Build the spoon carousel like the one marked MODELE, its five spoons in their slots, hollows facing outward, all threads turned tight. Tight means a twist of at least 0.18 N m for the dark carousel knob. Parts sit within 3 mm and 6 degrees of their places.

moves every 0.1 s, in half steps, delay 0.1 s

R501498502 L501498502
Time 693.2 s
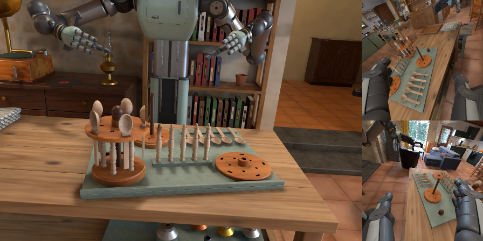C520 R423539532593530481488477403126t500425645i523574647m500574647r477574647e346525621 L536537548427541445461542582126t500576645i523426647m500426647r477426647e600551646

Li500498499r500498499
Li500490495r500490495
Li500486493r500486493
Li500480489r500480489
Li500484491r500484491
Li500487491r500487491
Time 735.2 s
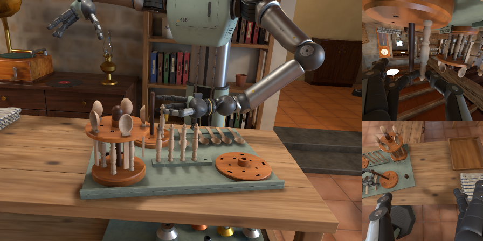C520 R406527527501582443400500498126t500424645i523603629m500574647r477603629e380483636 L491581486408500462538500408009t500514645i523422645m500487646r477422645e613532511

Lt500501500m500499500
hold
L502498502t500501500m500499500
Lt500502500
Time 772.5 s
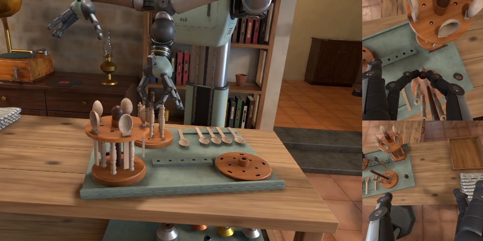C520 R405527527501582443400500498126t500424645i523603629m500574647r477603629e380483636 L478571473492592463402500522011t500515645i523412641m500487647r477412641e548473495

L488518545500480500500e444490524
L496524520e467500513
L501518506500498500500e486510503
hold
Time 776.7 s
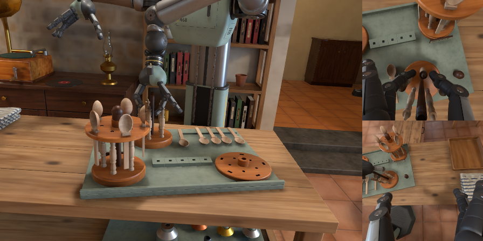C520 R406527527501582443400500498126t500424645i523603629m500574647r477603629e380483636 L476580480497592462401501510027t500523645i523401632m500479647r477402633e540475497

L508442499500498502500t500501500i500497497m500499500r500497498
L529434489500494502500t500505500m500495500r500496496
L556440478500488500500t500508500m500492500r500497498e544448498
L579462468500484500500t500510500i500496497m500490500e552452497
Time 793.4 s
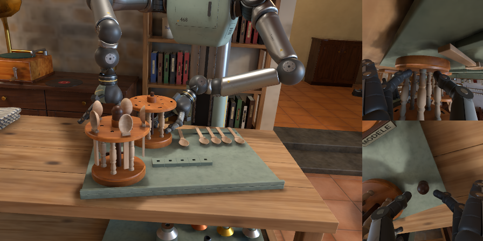C520 R441597486500600500402500518046t500467645i523601631m500530647r477601631e419495551 L487602498443557441572500431044t500532645i523401632m500470646r477397629e601547517

hold
hold
R498514502 L500504504
R496528502502498500500 L500506504t500499500m500499500
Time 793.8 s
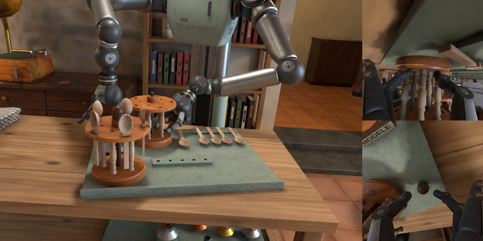C520 R440599486500600500402500518046t500467645i523601631m500530647r477601631e420495550 L487602498443557441572499431044t500532645i523401632m500471646r477397629e601547517

R498532504
R500526502
R500516502 L500504504
hold
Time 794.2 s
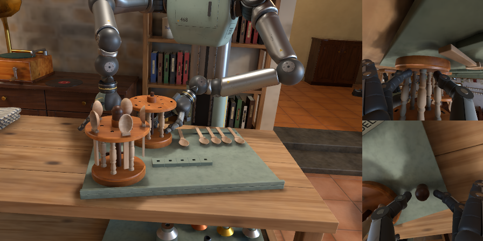C520 R440604486500600501402500517046t500467645i523601631m500530647r477601631e422499550 L487602498443557440572499431044t500532645i523401632m500470646r477397629e601548517

Lm500499501
Rt500502500i500502498m500498500r500502498
Rt500505500m500495500
Rt500508500m500491500
Rt500511500i500502498m500489500r500502498
Rt500512500m500489500 Lt500498500
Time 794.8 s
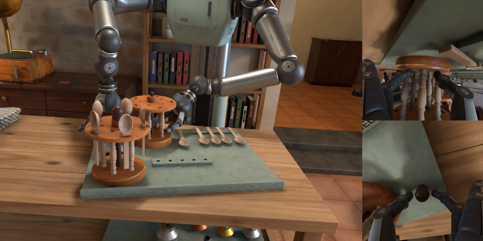C520 R440604486500600501402500517030t500475645i523600631m500522647r477600631e422499550 L487602498443557441572500431044t500532645i523401632m500471647r477397629e601547517

Rt500503499i500502498m500496499r500502498
Rt500505498i500499500m500491496r500499500 Lm500498500
Rt500508496i500496503m500484493r500496503
R498496502t500510497i500494505m500484494r500494505
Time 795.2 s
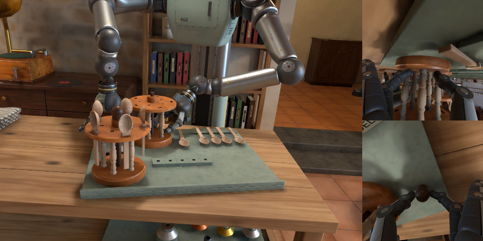C520 R440604486500600501402500518027t500476645i523597634m500520646r477597634e422499550 L487602498443557441572500431044t500532645i523401632m500470647r477397629e601547517

R494474501t500511497i500495504r500495504
R487450495i500496502m500485495r500496502
R473440489i500497502r500497502
R462436484
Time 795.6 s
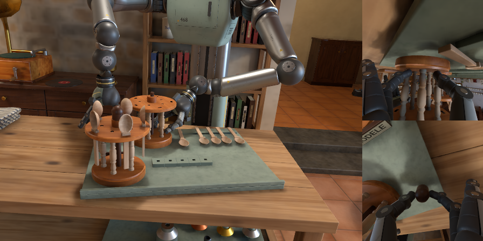C520 R436593484500600501402500518026t500476645i523590639m500520646r477590639e420494550 L487602498443557440572499431044t500532645i523401632m500470646r477397629e601548517

R473420489500500498500i500494503r500494503
R492404497i500495503r500495503e496434504
R506394501500498500500e502424504 Lt500499499
R521398506500494500500i500495502r500495502e512418503
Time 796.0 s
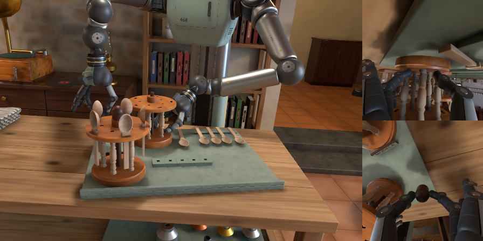C520 R434572482500600500401500517026t500476645i523585642m500520646r477585642e418480552 L487602498444557440572499431044t500532645i523401632m500470646r477397629e601548517

R545418510500484500500
R570440515500474500500e526448495 Lm500498501
R590464519502468500500i500496502r500496502e535458490
R598480520500466500500e539472486
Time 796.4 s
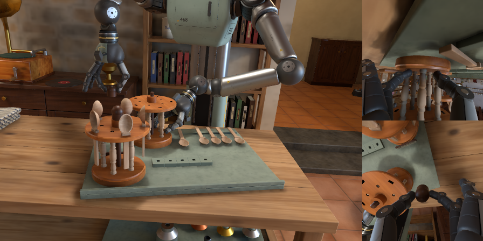C520 R451561486500600500400500496026t500476645i523580644m500520646r477580644e423467552 L487603498443557441572500431044t500532644i523401632m500470646r477397629e601547517

R602482520500466500500 Lt500499500
R598476520500466498500
R590474519500468498500
R574478519500474500500 Lt500499501m500498501
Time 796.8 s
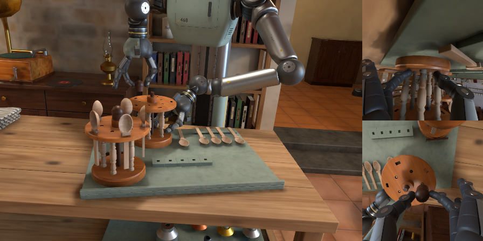C520 R471557489500600500404500472026t500476645i523578645m500520646r477578645e431462549 L487602498443557441572500431044t500531644i523401632m500470647r477397629e601548517

R550496513500482500500
R527514507500490498500 L500506504
R508516503
L498504504
